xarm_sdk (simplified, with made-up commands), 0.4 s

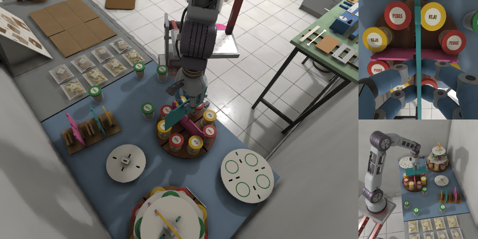R 759 -121 1004, 1 0 -100, -80 -60 -1, 0, tips 18 -6 145, 18 8 145, -18 8 146, -18 -6 145. Base. Camera 1125 -220 1543, -48 11 -87, 10 99 7
arm.set_servo_cartesian([758.6, -121.2, 1004.4, -179.7, -0.2, -52.8])
arm.set_gripper_position(0)
arm.move_thumb(18.1, -6.2, 145.3)
arm.move_index(18.4, 8.1, 145.1)
arm.move_middle(-18.4, 7.8, 145.5)
arm.move_ring(-18.4, -6.4, 145.5)
base.move(0.0, 0.0, 0.0)

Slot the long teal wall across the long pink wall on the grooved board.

arm.set_servo_cartesian([758.3, -104.9, 995.4, -179.4, 0.4, -55.5])
arm.move_thumb(18.1, 18.6, 129.9)
arm.move_index(18.4, -27.3, 120.8)
arm.move_middle(-18.4, -28.6, 120.2)
arm.move_ring(-18.4, 29.6, 121.5)
base.move(-0.1, -0.1, 0.0)
